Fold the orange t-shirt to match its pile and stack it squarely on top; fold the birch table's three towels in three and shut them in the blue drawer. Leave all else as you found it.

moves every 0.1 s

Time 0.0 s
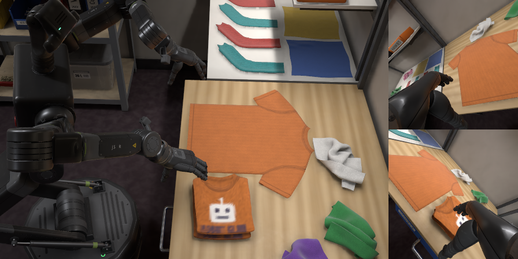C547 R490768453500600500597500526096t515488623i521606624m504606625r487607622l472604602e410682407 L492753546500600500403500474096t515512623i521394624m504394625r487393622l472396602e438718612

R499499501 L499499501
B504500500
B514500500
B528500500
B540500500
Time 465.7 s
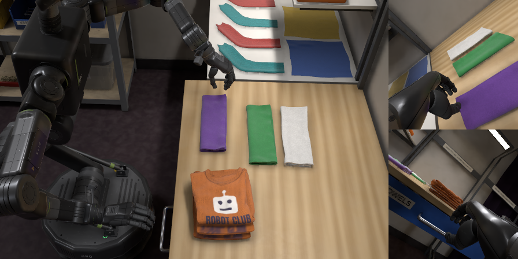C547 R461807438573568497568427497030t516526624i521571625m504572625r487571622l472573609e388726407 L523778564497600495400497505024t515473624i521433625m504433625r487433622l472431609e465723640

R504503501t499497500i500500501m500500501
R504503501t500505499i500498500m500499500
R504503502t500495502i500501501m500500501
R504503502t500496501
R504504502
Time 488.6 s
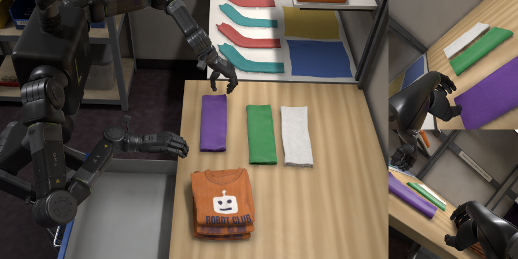C547 R485786491565576500576435500038t515520625i521572625m504573626r488573621l472576609e403760418 L524781564492600498401492508036t515479624i521427625m504427625r487427622l472425609e466724637

R533488521500499513500e544509518 L501502500500501501500
R533488522499499515500e547506521 L501502500501501501500
R533488522499499516500e548503524 L500503500501501501500
R533488522500499516500e548498525 L500503500501501501500
R531488520500499515500 L501503500500501501500
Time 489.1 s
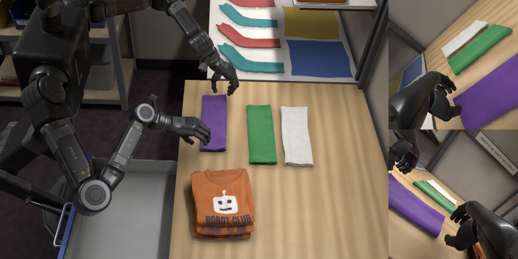C547 R503781503541591501591459503038t515520625i521572625m504573626r488573621l472576609e426763429 L525784564490599500401490510036t515479624i521427625m504427625r487427622l472425609e467724636

R529489518500499515500 L501502500500501501500
R526492515500499515500 L500502500501501501500
R524495512500499515500 L500502499501501501500
R522498509499499515500 L500502499501501501500
R520501506499500515500 L500502499
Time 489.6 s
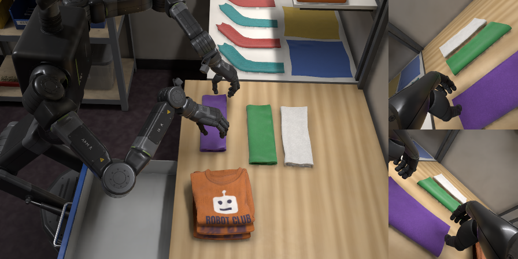C547 R516779510515599500599485505038t515520625i521572625m504573626r488573621l472576609e443758441 L526785563488599501401488511036t515479624i521427625m504427625r487427622l472425609e467725634

R518505505500500515500 L500502500500501501500
R516508504500500515500 L500502500500501501500
R514510503499500514500 L500501500
R511511502499500512500 L500501500501500501500
R507509501500500509500
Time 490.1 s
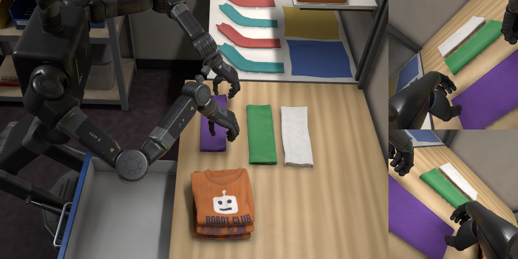C547 R522784511490600499599510505038t515520625i521572625m504573626r488573621l472576609e452755451 L526787563486599502402486512036t515479624i521427625m504427625r487427622l472425609e467725633

R504506501500500506500
R502502500500501503500 L499499500500501500500
hold
L499499500
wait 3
R498500499
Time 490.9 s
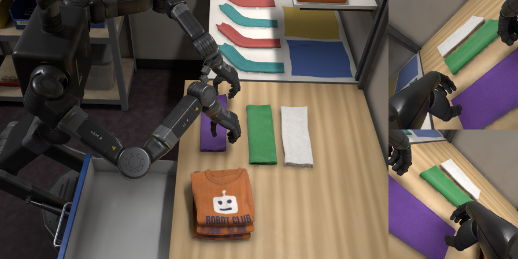C547 R523786511486599500599514504038t515520625i521572625m504573626r488573621l472576609e454755453 L526787563486599502402486513036t515479624i521427625m504427625r487427622l472425609e468725633

hold
hold
hold
R499501500 L499501500
R499503500 L499503500
R500506499 L500506500
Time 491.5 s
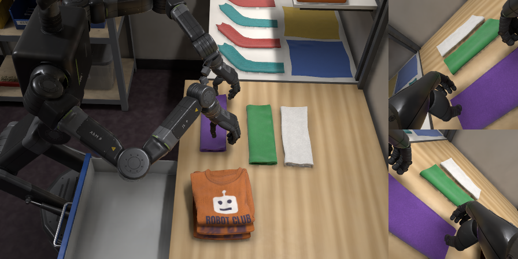C547 R523787511486599500599514504038t515520625i521572625m504573626r488573621l472576609e453755453 L526788563486599502402486513036t515479624i521427625m504427625r487427622l472425609e468726633

R501508499 L500507499
R501510500 L500509499
R501511500499500500500 L499510499
R500511500 L499510500
R500509500 L499508500
